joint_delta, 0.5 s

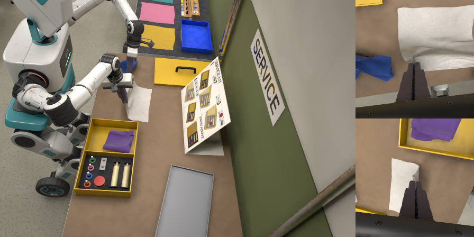R joints 128 43 -109 119 -71 73 -17, 416 -130 134, 21 13 -97, -98 5 -20, 2. L joints 123 24 -111 94 -51 80 63, 417 66 129, -13 -11 -99, 4 -99 11, 2. Torso joints 239. Base. Camera 505 -1041 1131, 12 63 -77, 99 -3 13

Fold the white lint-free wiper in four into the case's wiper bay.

R478515482571482475544498 L495525482610470434560498 B500500500
